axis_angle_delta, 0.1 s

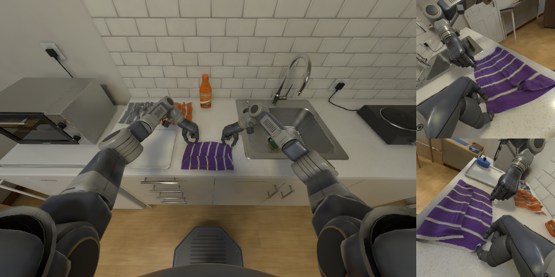R 556 -113 926, -22 0 -98, 25 97 -5, 14, tips 15 26 124, 15 66 125, 6 44 74, -10 40 66, -21 39 60. L 573 90 925, -21 0 -98, 8 100 -2, 14, tips 15 -26 124, 15 -67 125, 6 -44 74, -10 -40 66, -22 -39 60. Base. Head 0 52. Camera 110 0 1540, 62 0 -78, 0 -100 0

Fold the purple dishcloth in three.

right position: 0.1 0.3 -0.2; rotation: -0.72 0.66 0.20 0.2; gripper: 1.4; thumb: 0.0 0.0 0.0; index: -0.1 0.1 0.0; middle: 0.0 0.0 0.0; ring: 0.0 0.0 0.0; little: 0.0 0.0 0.0
left position: -0.1 -0.3 -0.2; rotation: -0.14 0.99 -0.08 0.2; gripper: 1.3; thumb: 0.0 -0.1 0.0; index: 0.0 0.0 0.0; middle: 0.0 0.0 -0.1; ring: 0.0 0.0 0.0; little: 0.0 0.0 0.0
base: 0.0 0.0 0.0
